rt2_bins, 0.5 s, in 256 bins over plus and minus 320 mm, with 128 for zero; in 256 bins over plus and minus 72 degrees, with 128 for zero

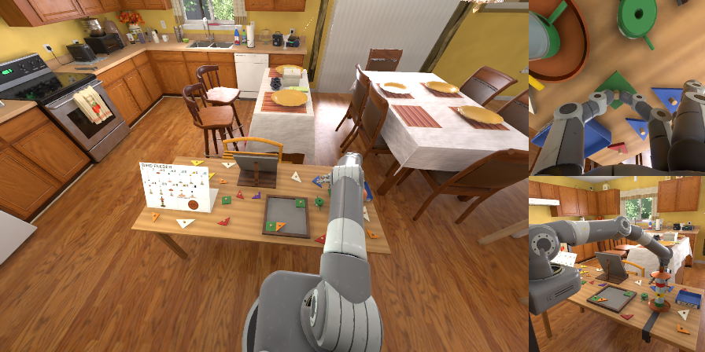R 764 -220 65, 4 4 -100, 64 76 6, 7, tips 0 -17 175, 30 114 166, 0 14 177, -30 114 165. Base. Camera 18 165 998, 66 7 -75, 11 -99 0

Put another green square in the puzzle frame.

0 125 162 147 128 128 161 255 128 128 128 128 126 129 128 128 128 128 123 131 128 128 128
